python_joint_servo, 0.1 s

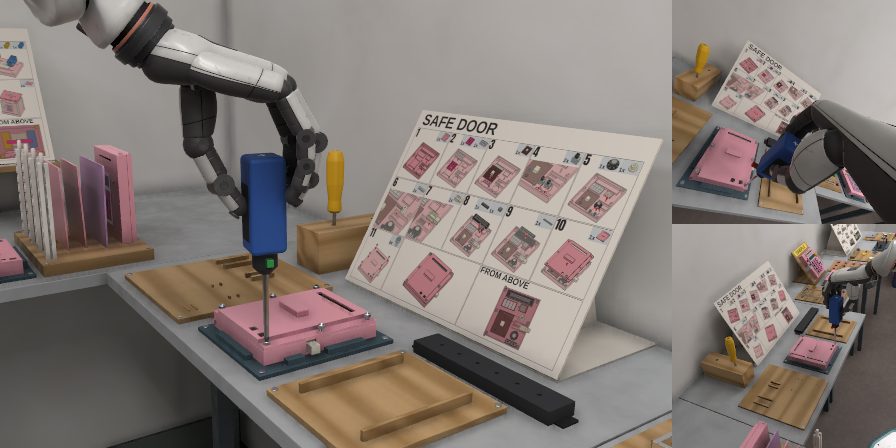R joints 88 -15 135 45 22 -67, 158 -490 203, 8 -20 -98, 34 -91 22, 37, tips 22 38 176, 30 96 177, 6 97 178, -18 91 173, -40 94 155. Torso joints 425. Base. Camera -609 -557 362, 97 -2 -25, -2 -100 1
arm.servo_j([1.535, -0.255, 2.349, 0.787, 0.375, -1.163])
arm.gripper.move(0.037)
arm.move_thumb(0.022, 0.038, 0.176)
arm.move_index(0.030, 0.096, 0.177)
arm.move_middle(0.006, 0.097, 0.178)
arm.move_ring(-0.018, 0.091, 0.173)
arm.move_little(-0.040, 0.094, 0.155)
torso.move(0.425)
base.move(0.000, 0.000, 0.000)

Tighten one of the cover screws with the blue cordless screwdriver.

arm.servo_j([1.590, -0.231, 2.333, 0.923, 0.497, -1.449])
arm.gripper.move(0.022)
arm.move_thumb(0.029, 0.068, 0.167)
arm.move_index(0.029, 0.079, 0.173)
arm.move_middle(0.006, 0.086, 0.174)
arm.move_little(-0.039, 0.094, 0.155)
